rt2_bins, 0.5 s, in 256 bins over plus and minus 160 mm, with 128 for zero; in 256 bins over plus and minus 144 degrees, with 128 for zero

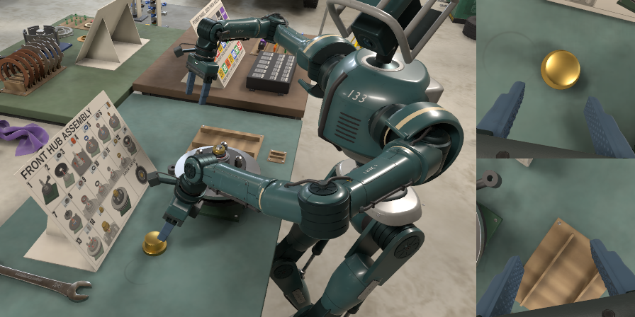R 395 -385 213, 22 8 -97, 30 -95 -1, 72. L 565 50 95, 34 -20 -92, -50 -87 0, 64. Base. Camera 679 826 845, -28 -77 -57, -95 30 6

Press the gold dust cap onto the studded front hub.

0 129 57 117 129 124 130 89 146 106 109 128 127 127 106 128 128 128
